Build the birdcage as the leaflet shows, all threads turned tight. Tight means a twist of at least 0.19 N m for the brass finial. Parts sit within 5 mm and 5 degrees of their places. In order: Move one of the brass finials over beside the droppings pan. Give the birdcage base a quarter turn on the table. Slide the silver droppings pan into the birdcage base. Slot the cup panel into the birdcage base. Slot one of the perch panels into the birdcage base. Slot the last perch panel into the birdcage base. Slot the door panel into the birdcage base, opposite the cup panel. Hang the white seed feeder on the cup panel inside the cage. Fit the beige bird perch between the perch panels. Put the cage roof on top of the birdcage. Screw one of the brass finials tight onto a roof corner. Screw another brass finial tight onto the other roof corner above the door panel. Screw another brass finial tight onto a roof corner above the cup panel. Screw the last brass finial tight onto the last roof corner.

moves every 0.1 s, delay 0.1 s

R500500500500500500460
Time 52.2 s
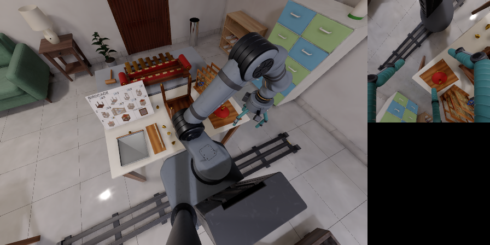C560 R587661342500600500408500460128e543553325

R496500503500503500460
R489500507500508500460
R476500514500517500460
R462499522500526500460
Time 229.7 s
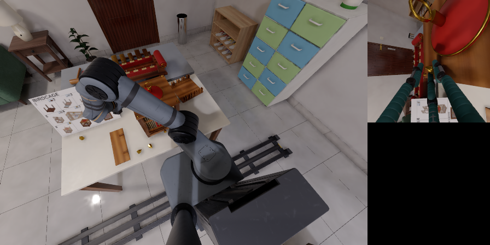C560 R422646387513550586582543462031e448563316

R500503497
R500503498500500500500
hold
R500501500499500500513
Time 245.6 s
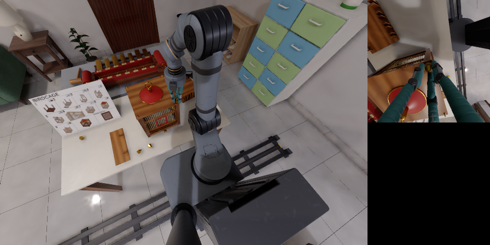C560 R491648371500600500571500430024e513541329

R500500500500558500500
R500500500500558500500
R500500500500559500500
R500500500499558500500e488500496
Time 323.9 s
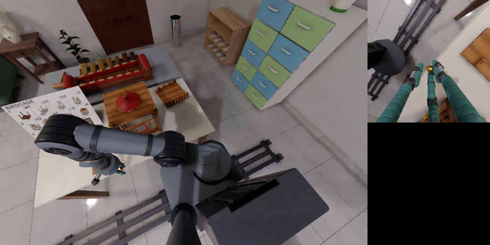C560 R405708284499600500404499472030e423579284

B500566501
B500568501
B500569500
B500568500
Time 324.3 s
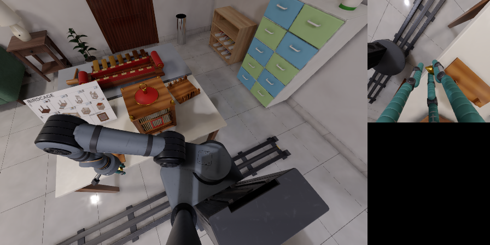C560 R405708284500600500404500472030e423579284

B500567501
B500563501
B500558501
B500551500
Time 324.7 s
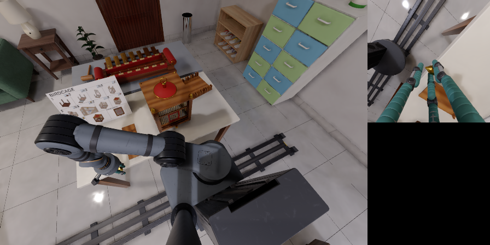C560 R405708284500600500404500473030e424579284

B500544500
B500536500
B500528501
B500518500
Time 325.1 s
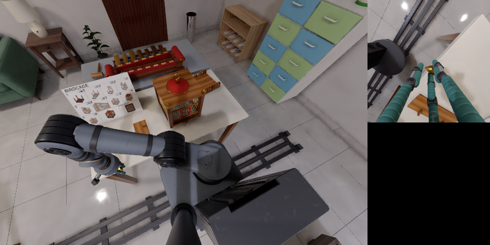C560 R405708284500600500404500473030e424579284

B500508500
hold
R501499501500500501500
hold
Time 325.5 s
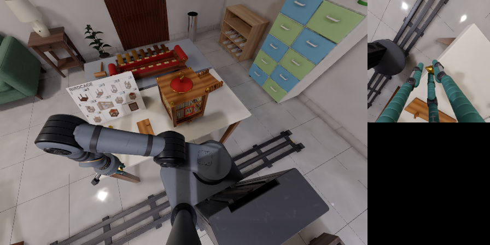C560 R405708284500600500404500473030e423579284

hold
R503495506499498499500
R508489514497496497500
R514480526495492495500
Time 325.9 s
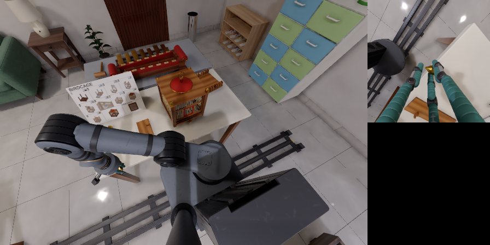C560 R405708285500600500404500471030e424578285

R519473537494489492500
R523468543493487491500
R524466546493486490500
R525465547494486489500
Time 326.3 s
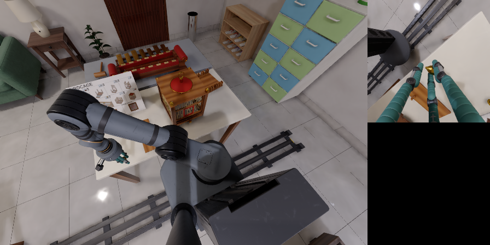C560 R413697299510599492410506457030e431571300

R525466547495486488500
R525466547496486488500
R525466548496486488500
R525465548497486488500
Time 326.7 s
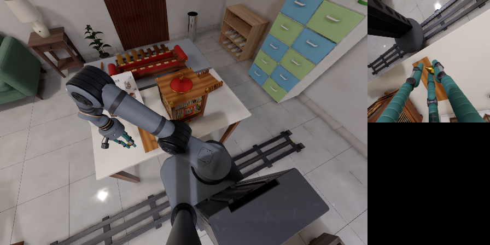C560 R424682319527595487422514439030e439566315

R525465548497486487500
R525465549498486487500
R525466549499486487500
R525466548500485487500
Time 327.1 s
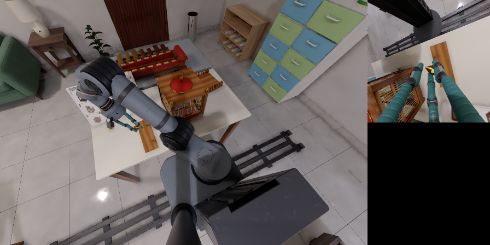C560 R435667340545589490440522423030e443567325

R525465548500485486500
R525465549501486486500
R525466550502486487500
R526470551503485487500
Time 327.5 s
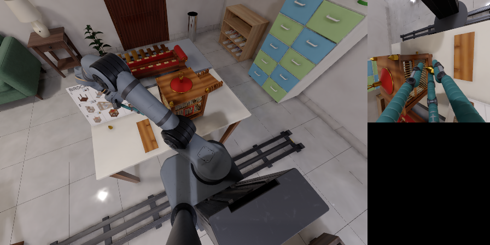C560 R445651360561579500462530412030e445569331

R526474552503485487500
R526482555503486486500
R527489557504486487500
R526495556505486488500
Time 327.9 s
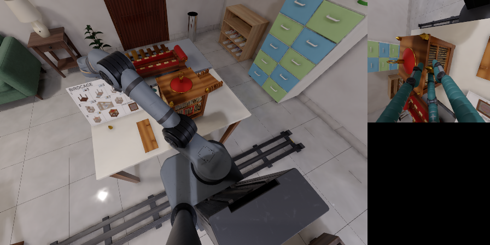C560 R457640382573567516487536408030e447572337

R525498552505486490500
R520502542504489492500
R513505531503492494500
R507507518503495496500
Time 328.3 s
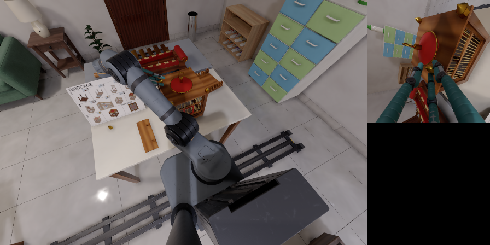C560 R468640403578554533509541409030e450575344

R502508508
R500507502
R500505500
hold
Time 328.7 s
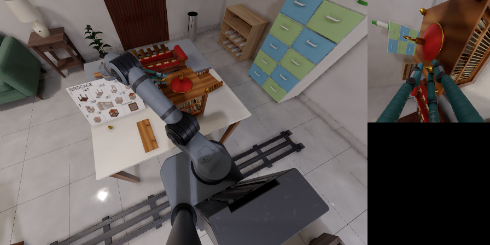C560 R470643408578550537515543411030e450577346

hold
hold
R501501501
R502502502
R502504501
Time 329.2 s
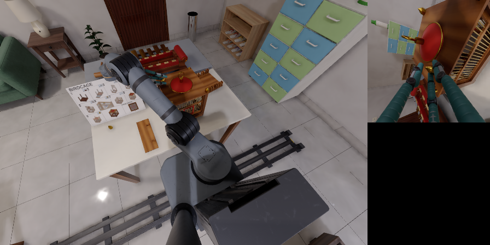C560 R470644408578550538515543411030e450578346

R501505500
R498505499500499500500
R497504499
R497503498
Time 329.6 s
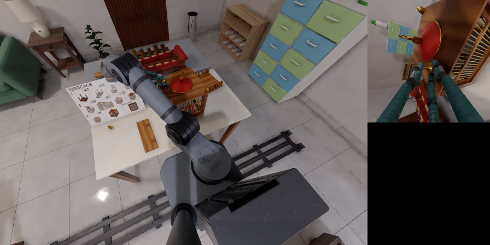C560 R470646408578550538515543411030e450578347

R497502498
R497503498
R497503499
hold
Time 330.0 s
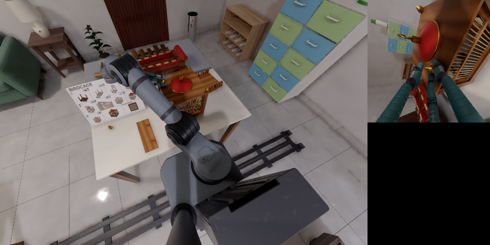C560 R469646408578550538516544411030e449579346

R500501500499500501513
R500498500498500503500
R500495500497500506500
R501496500494501512500
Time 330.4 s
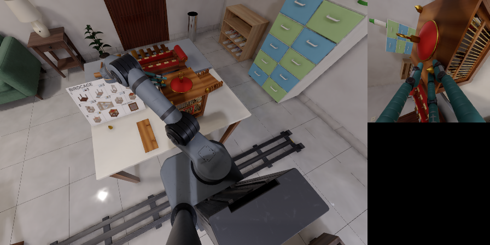C560 R468647408577552538515543411035e449579346

R501499501492500517500
R502502501490500520500
R501503500488500523500
R500503500487500526500
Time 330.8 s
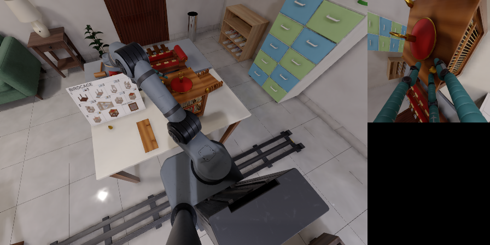C560 R469646408563571531506535407044e459568347

R499503500487501527500
R500503500487501526500
R499502500487500525500
R499502500488500523500
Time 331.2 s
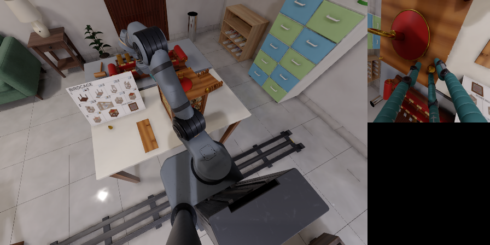C560 R468647407531594515495517402044e476559351

R499502500491500519500
R500502499493500514500
R500502499495500509474
R500501500498500505500
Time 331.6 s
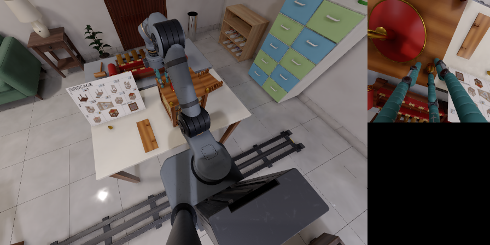C560 R468648407504600502493502400044e489557355

hold
hold
R500500500
hold
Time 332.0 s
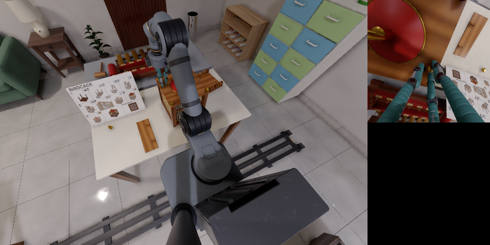C560 R468648407499600500493500400025e491557356

hold
R500500500500500500492
hold
hold
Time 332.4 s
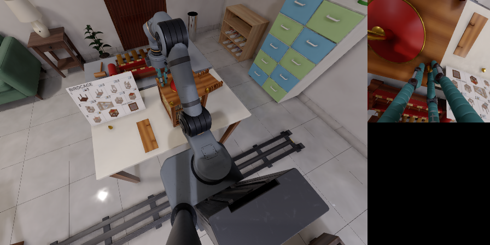C560 R468648407500600500493500400024e491557356

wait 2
R500498500
R500494500
R499489501500497500500
R497485503500492500500
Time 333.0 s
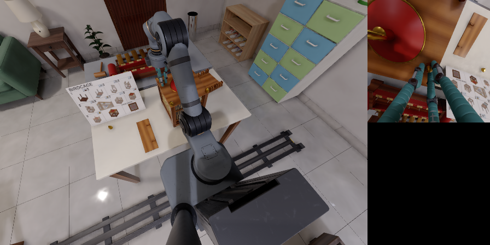C560 R468647407499600500493500400023e491557356

R490484507500477500500
R484485512500462500500
R480491515500454500500
R479497516500452500500
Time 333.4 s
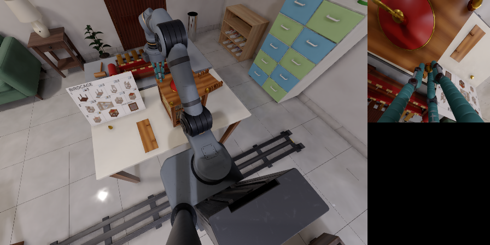C560 R464641410500600500525500403023e489559358

R480503515500453500500
R482508514500458501500
R487508511501469501500
R492505507501480501500
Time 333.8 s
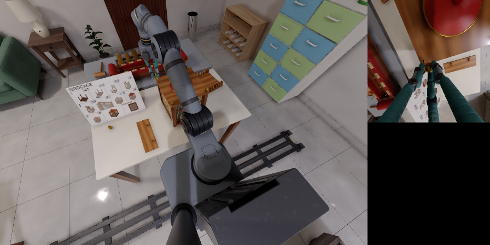C560 R456641417500600499580499441023e484571366

R496501503501491500500
hold
R500500500500500500500
hold
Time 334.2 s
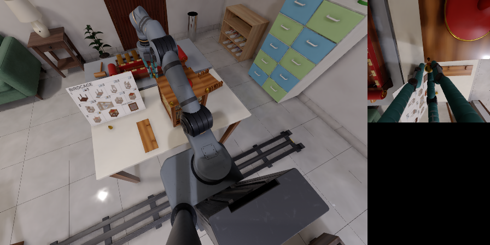C560 R454643419500600500590500456023e482574367

hold
R500499500
hold
R500500500
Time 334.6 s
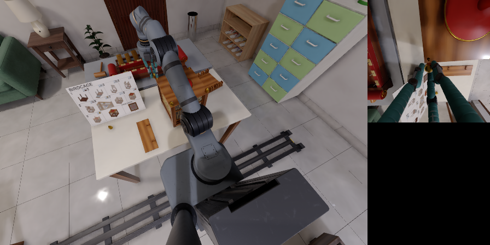C560 R454643418500600500590500456023e482574367

hold
R502501501
R504501502
R505501502
R504501502
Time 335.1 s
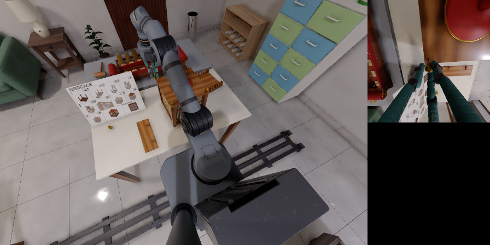C560 R455643419500600500590500456023e482574368

R504502501
R504502502
R504502502
R503503501
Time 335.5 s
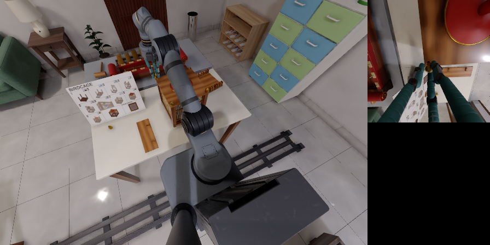C560 R456644420500600500590500456023e484574368

R502504500
R501504500
R500505500
R500506500
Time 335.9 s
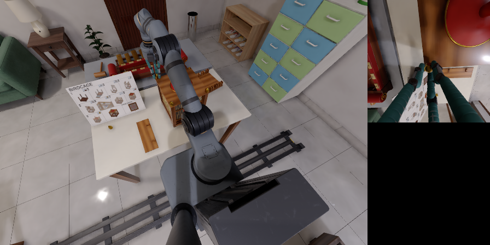C560 R457646420500600500590500456023e484573368

R500505500
R501504500
R500500500
R501500500
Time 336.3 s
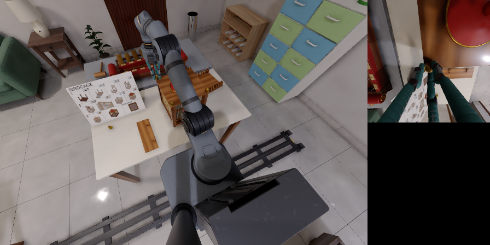C560 R457647420500600500590500456023e484573368

hold
hold
hold
hold
R501500500500504500490
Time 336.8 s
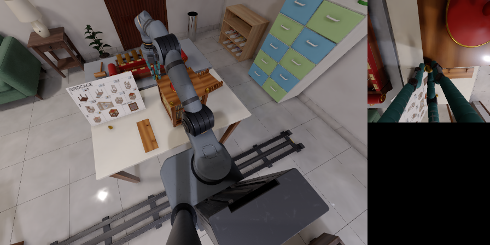C560 R457647420500600500590500456023e484573368

R501500501500518500500
R501501501500534500500
R501501501500545500500
R501502501500549500500
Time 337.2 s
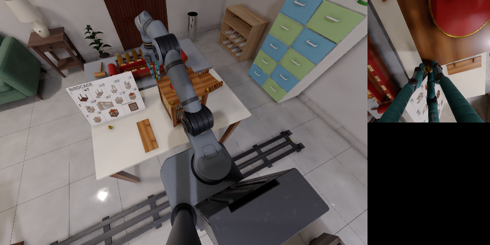C560 R457647420500600500570500428023e484573368

R501502501500551500500
R501502501499552500500
R501502501499552499500
R501501501499551499500
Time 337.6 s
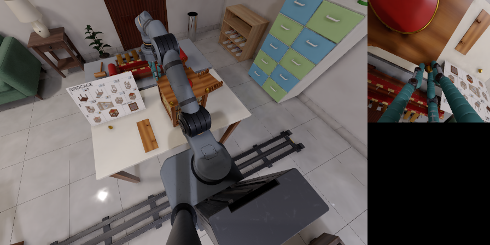C560 R457647420499600500501500400023e483572368

R501501501500552500500
R501502501500552500500
R501502501500551499500
R500501501500551499500
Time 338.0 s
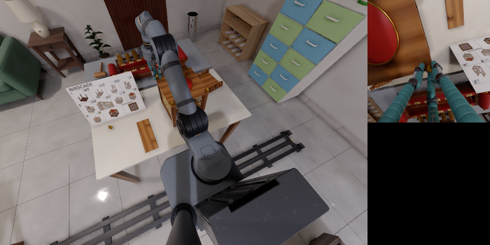C560 R457647420499600500431499428023e482572367

R500501502499552499500
R501502502499552499500
R501502502500552500500
R501501502500551499500
